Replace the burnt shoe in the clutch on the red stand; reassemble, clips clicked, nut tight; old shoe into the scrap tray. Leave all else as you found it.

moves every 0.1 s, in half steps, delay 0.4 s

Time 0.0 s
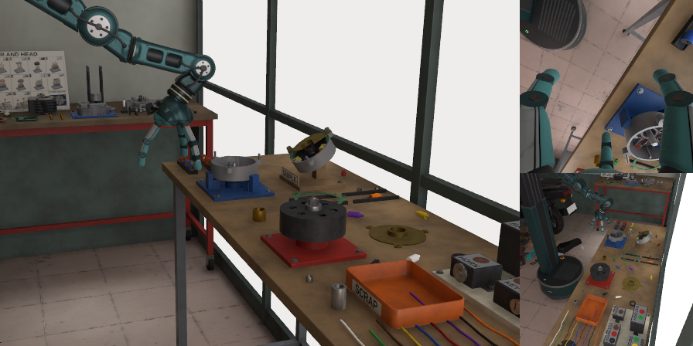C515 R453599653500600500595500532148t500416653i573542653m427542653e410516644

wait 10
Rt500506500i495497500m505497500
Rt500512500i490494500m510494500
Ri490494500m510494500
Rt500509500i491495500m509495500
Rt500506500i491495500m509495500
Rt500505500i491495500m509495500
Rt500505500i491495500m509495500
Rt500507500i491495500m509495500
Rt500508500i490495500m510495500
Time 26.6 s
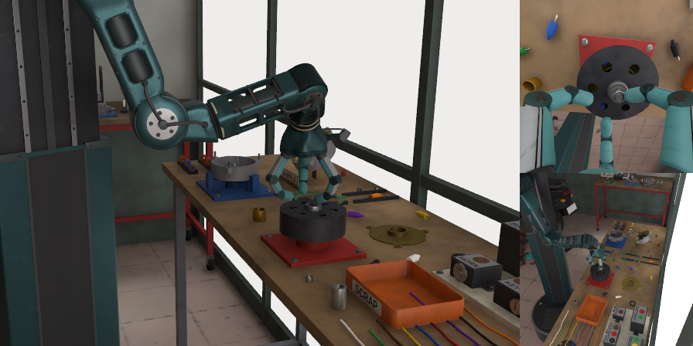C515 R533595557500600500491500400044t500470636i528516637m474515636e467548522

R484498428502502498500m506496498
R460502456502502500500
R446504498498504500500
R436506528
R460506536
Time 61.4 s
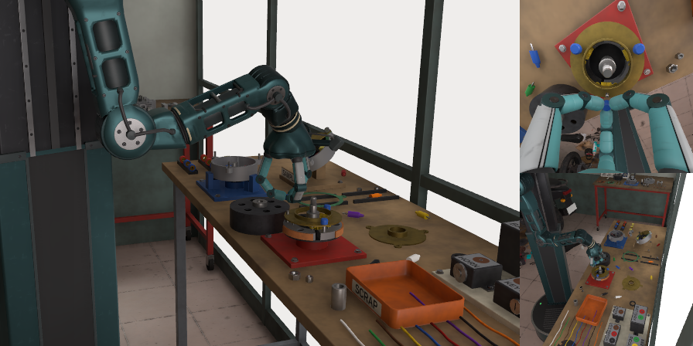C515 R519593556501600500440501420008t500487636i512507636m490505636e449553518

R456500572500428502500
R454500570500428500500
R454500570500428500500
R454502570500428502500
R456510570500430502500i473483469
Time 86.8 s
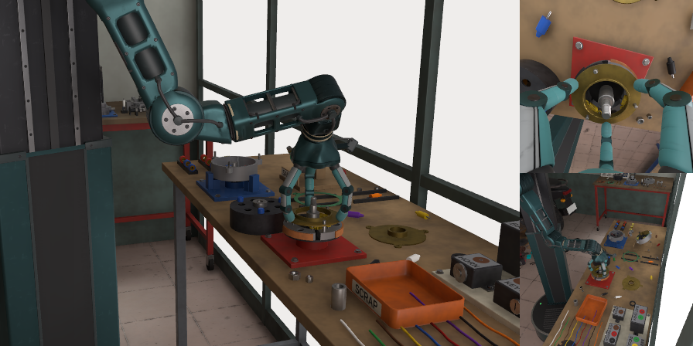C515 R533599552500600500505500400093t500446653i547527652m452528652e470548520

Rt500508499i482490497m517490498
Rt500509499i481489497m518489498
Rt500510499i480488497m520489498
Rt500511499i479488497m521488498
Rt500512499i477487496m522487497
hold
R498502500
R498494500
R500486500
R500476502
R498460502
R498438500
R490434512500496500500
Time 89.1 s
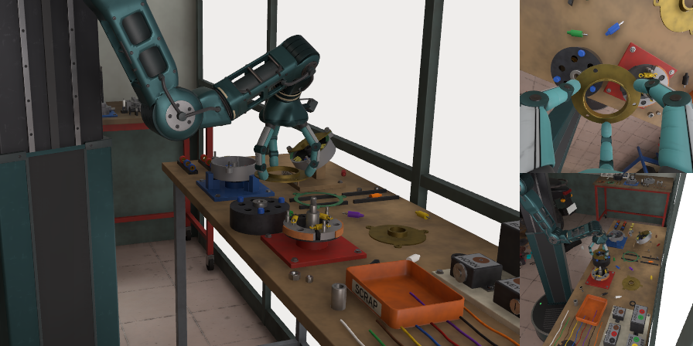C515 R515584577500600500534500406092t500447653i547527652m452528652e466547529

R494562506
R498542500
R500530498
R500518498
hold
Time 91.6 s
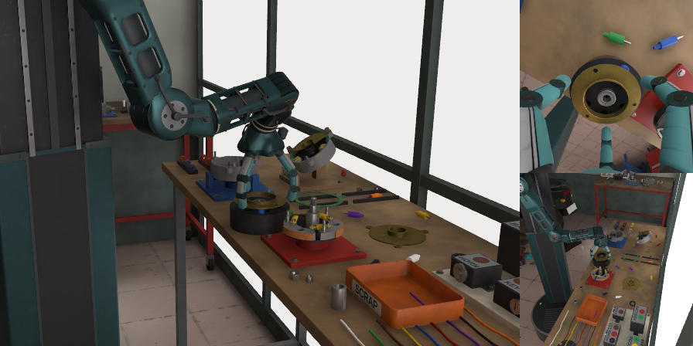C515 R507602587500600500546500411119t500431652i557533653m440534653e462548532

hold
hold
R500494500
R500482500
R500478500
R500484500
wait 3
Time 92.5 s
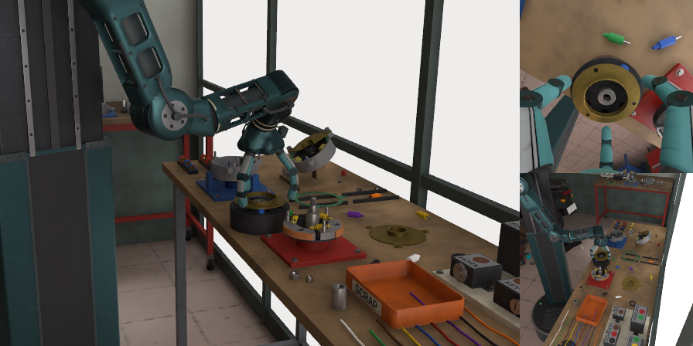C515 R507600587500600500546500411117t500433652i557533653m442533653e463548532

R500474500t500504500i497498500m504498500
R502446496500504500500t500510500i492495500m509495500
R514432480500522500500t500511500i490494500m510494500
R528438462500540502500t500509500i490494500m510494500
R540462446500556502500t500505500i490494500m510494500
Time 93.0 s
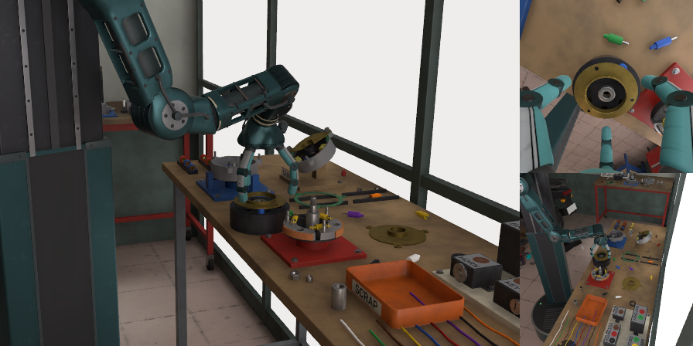C515 R507597587500600500546500411116t500434652i557533653m443533653e463548532

R546484438500564500500t500504500i490494499m510494499
R546500434498568500500t500505500i490494495m510494495
R546500436498570500500t500506501i490494491m510494491
R548500438500570500500t500511497i489494487m511494487
R548500438500568498500t500512492i489494488m511494488
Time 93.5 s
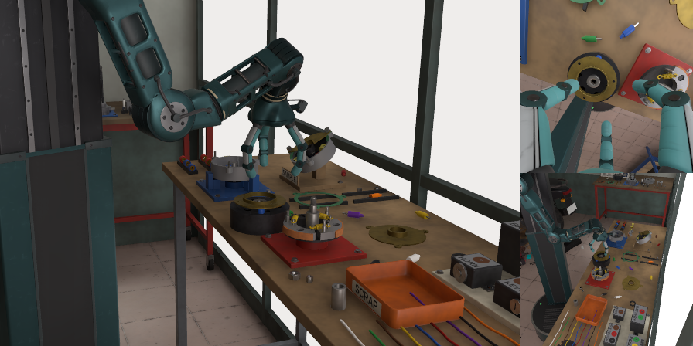C515 R515585577500600501511501401085t500446652i543525652m457525652e463549528

R548502436498568498500t500512489i490494492m510494492
R546500438498566498500t500512487i491495497m509495497
R538500448500556500500t500511491i495497499m505497499
R528500460500540500500i497498500m503498500
R516500478498522500500t500505499
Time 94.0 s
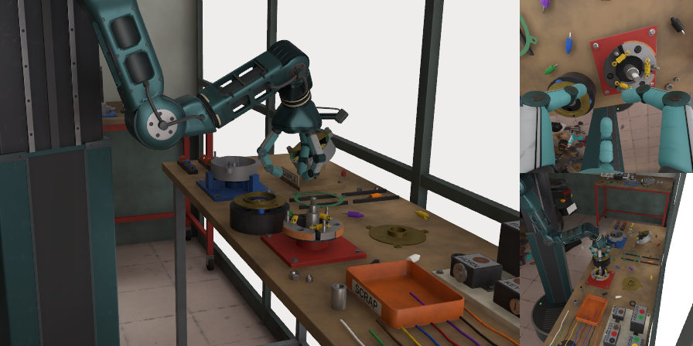C515 R527585561500600500451500413049t500462645i526515637m474515637e461550522

R506500494498508498500t500504500
Rt500504500
R498500500t500494501i497498498m503498498
R502502502t500502500i499500500m501500500
R518514510
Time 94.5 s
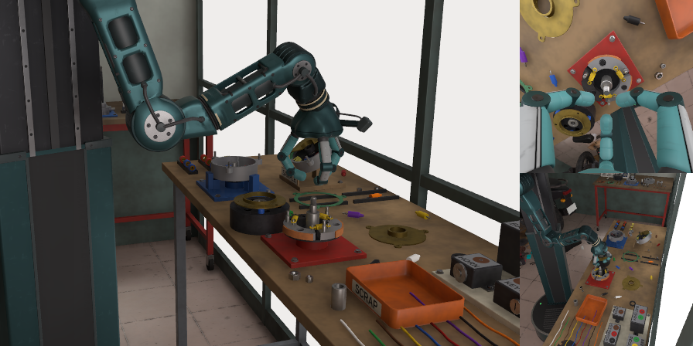C515 R533585552500600500427500432032t500474637i521512637m479512637e461550521

R536530520t500505499
R536558520
R524580514
R510576506
R502556502
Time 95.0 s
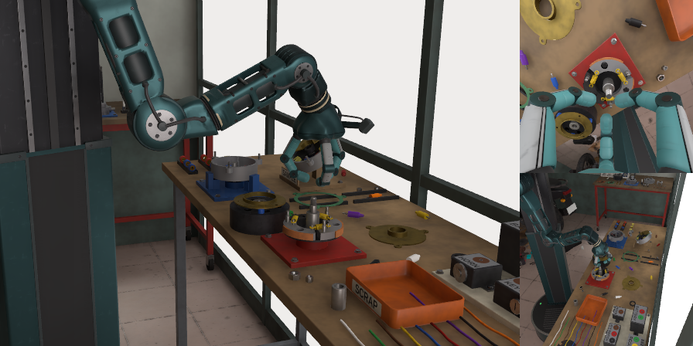C515 R536588554500600500427500432029t500476637i520511636m480511636e463550522

R498538498
R498530498500500500500
R500518500
hold
R500500500
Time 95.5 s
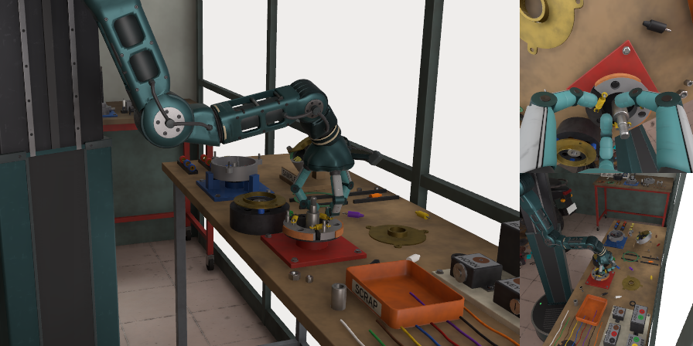C515 R539604556500600500427500432029t500477637i520511637m480511636e464549522

hold
hold
hold
Rt500505500i496497500m504497500
hold
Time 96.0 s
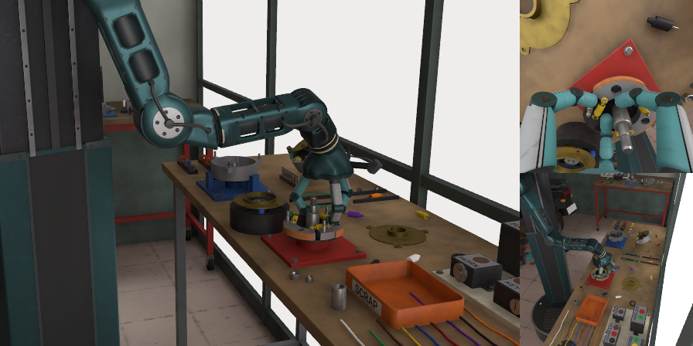C515 R539606556500600500427500432029t500477637i520511637m480511636e464549522

Ri495497500
Rt500504500i495497500m505497500
Rt500504500i495497500
Rt500499500i495497500m504497500
Ri495497500m505497500
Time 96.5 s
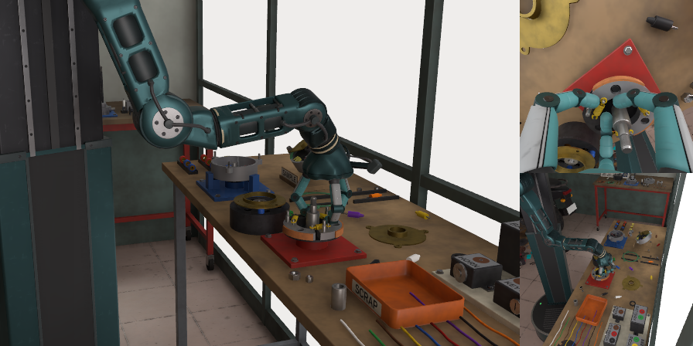C515 R539606556500600500427500432021t500481637i516509637m484509637e464549522

Ri495497500
Ri495497500m505497500
Ri495497500m505497500
Rm505497500
Rt500503499i498499498m502499498
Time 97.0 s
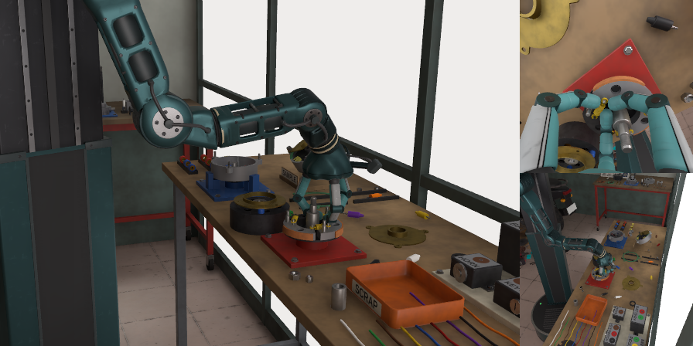C515 R539606556500600500427500432011t500481637i509505637m490506637e464549522

Rt500505498i496498496m504498496
Ri496497495m505497495
Rt500505498i495497496
hold
R500496500
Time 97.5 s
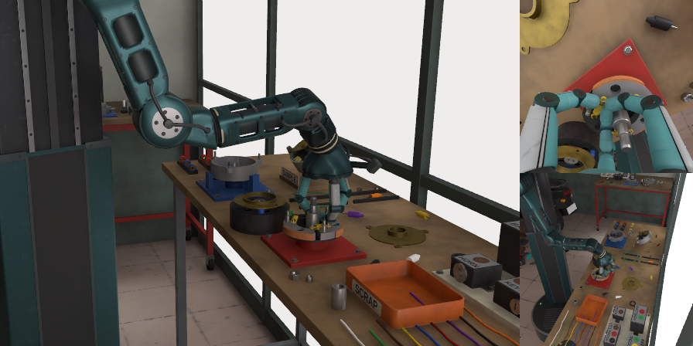C515 R539606556500600500427500432006t500482637i506503636m492505637e464549522

R500486500
R500476500
R500470500
R500452500
R500424496i497498497
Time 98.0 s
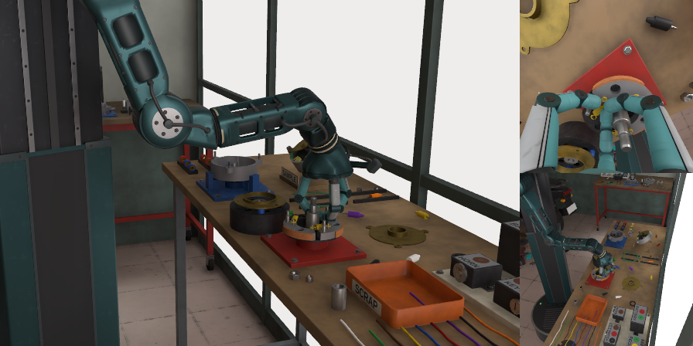C515 R539605556500600500427500432005t500482637i505503636m492505637e464549522

R500424470500506500500
R496452430500514500500i496498497
R492484396500522502500
R492496382500524502500
R492502382498524500500
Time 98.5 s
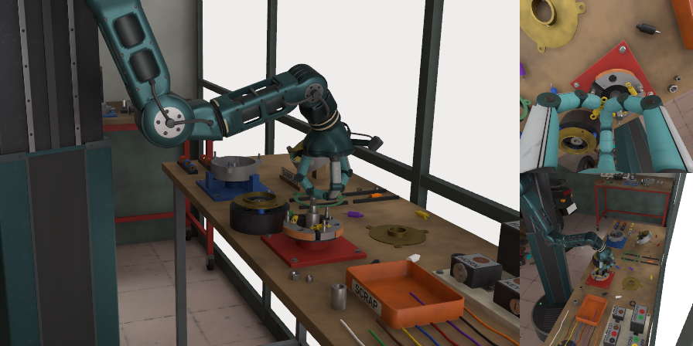C515 R539591554501600500426501433005t500482637i505503636m492505637e465549522

R490508384498524500500
R492530400498522500500
R494564428498516500500
R498596460498508500500
R500610484
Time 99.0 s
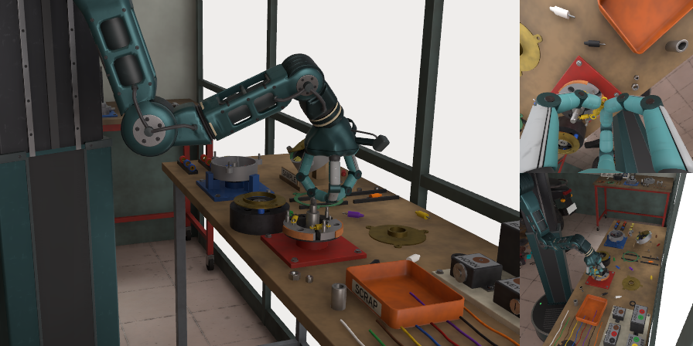C515 R537589526500600500414500449005t500482637i505503636m492505637e459552514

R500600496
R498578500
R500552500
R500534502
R500520500
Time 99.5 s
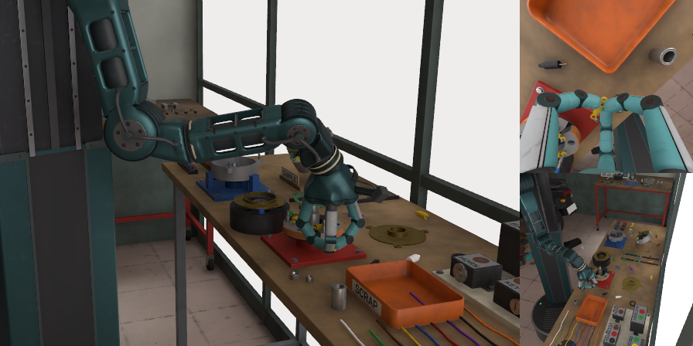C515 R536613515500600499410500456005t500482637i505503636m492505637e454552512

hold
R500502500
hold
hold
Rt500503498i498499498m503498497
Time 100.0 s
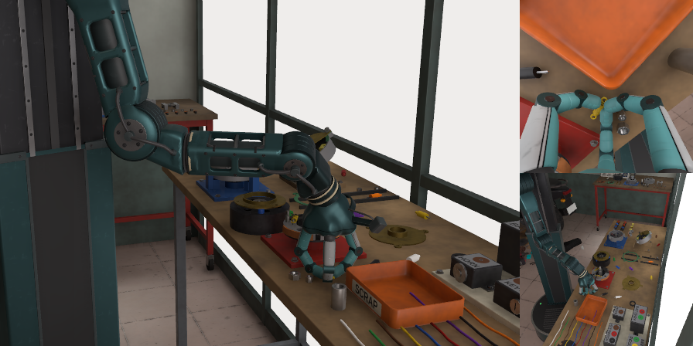C515 R536620515500600499410500456005t500482637i505503636m492505637e455552512

Rt500499499i505503499m497502498
Rt500496500i513507500m490506499
Rt500495500i515509501m488507500
Rt500495501i513508502
Ri507504501
Rt500499500i502501500
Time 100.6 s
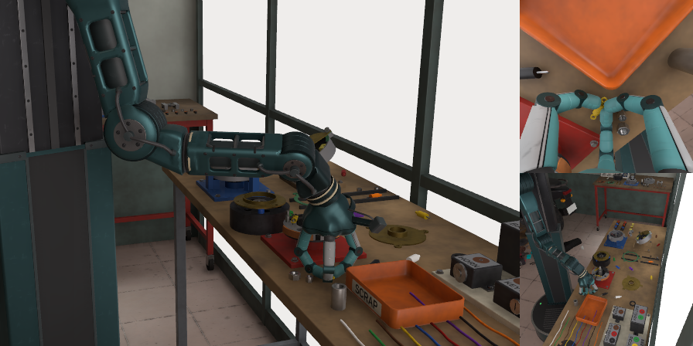C515 R536620515500600499410500456008t500482636i506504635m491505636e455552512

hold
hold
hold
R500498500
hold
R500482500
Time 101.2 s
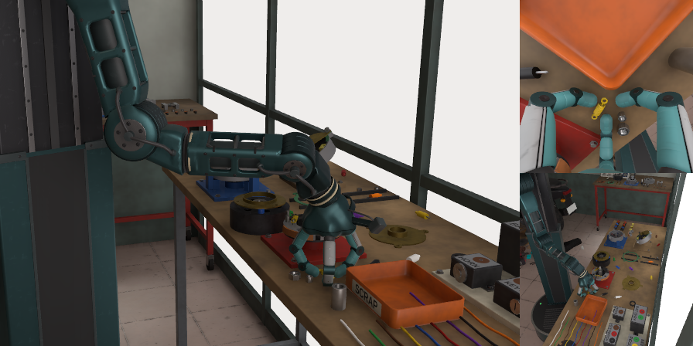C515 R536620515500600499410500456030t500476636i520512636m480512637e455552512

R500456500
R500426500
R500402500
R498392506
R496392516500498502500
R488416544500490502500
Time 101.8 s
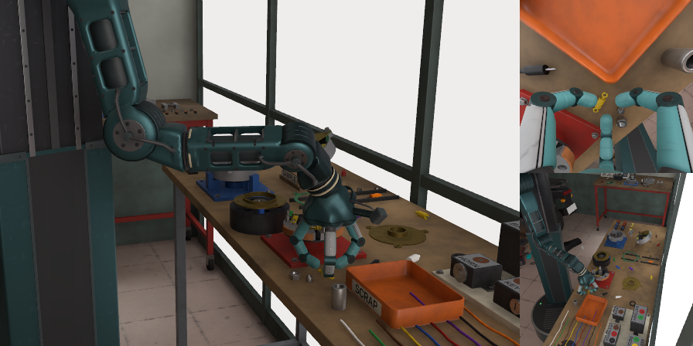C515 R536609515501600499410500456030t500476636i520512636m480512637e454553512

R482452578500482502500
R474484604500478502500
R470498612500478500500
R470500612502478500500
R470500612502476500500
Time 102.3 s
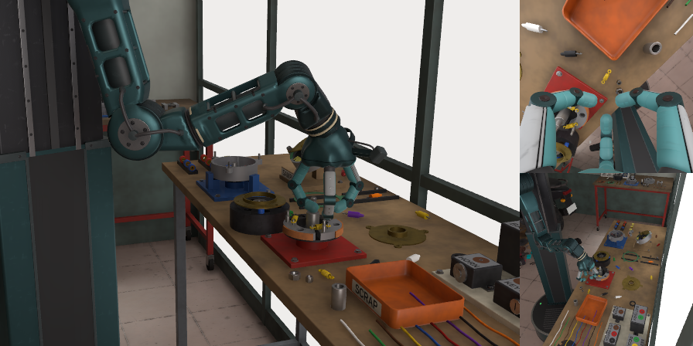C515 R534589524500600499413500450030t500476636i520512636m480512637e456552513

R476520596502480500500
R484554568502486500500
R490572538502492502500
R494566514
R498550502
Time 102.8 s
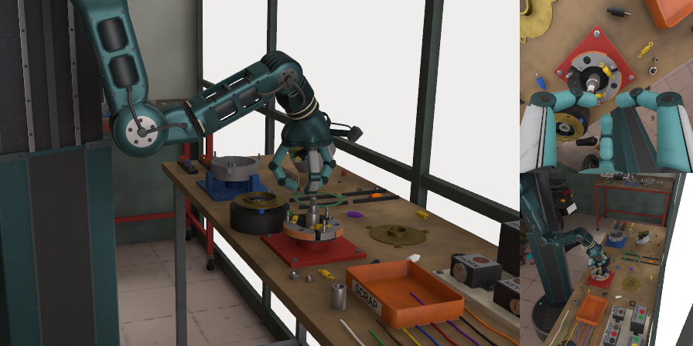C515 R527591554501600499426500433030t500476636i520512636m480512637e454552519

R500540498
R500526498
R500512500
hold
R500500500
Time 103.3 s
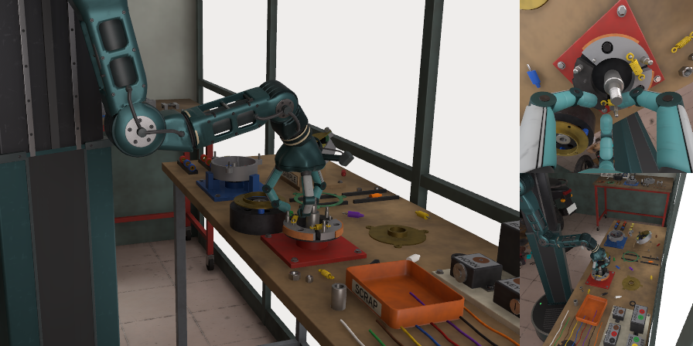C515 R526605557500600500427500431030t500476636i520512636m480512637e452553519

hold
Rt500506500i496498500m504497500
hold
Ri496498500m504497500
Rt500504500i496498500m505497500
Rt500503500i496498500m505497500
Rt500503500i496498500
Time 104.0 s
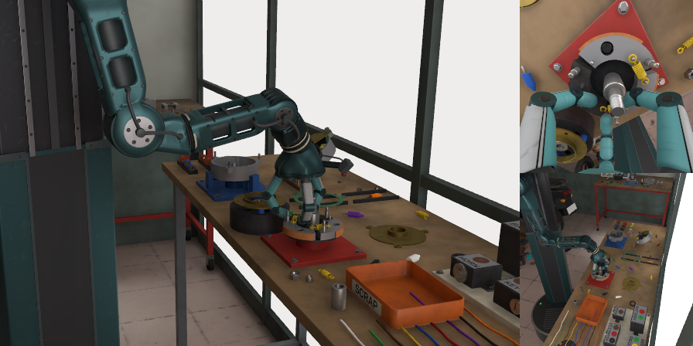C515 R526606557500600500427500431026t500479636i519511636m481511637e452553519

Rt500504500i496498500m501500500
Rt500504500i496497500
Rt500504500i495497499m500500499
Rt500504500i495497499
Rt500505500i495497499
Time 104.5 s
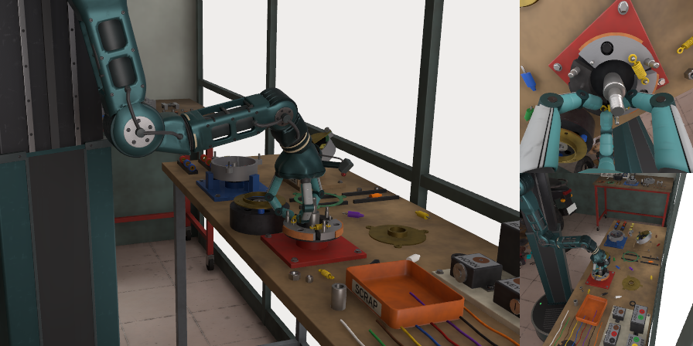C515 R526606557500600500427500431015t500485637i514508637m486508637e452553519

Rt500505500i495497499
Rt500505500i495497499
Rt500499500i494497499
Rt500500499i498499499
Rt500502498i496498496m505497497
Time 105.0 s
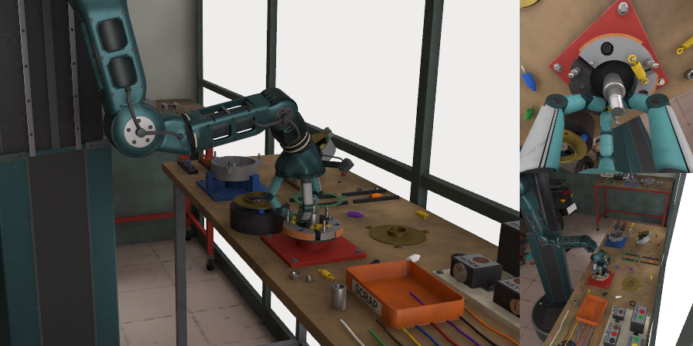C515 R526606557500600500427500431008t500492637i510506637m485509637e452553519

Rt500504497i495497495m506496496
Rt500504498
hold
Ri494497496
R498496500t500503498m507496496
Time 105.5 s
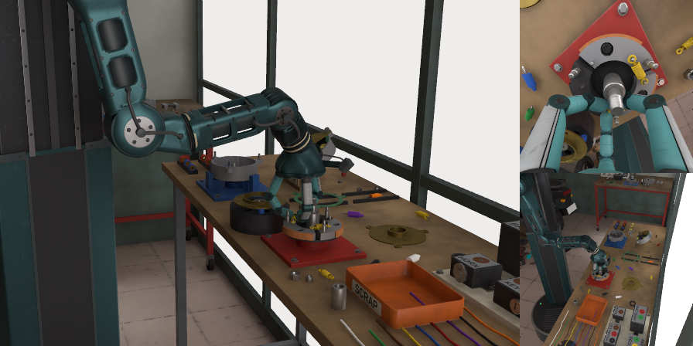C515 R526606557500600500427500431006t500493636i509505637m484509637e452553519

R498486500
R498476500
R498470500
R498452502
R500428502500498498500t500501499i495497497m505497497
R490426518500484498500
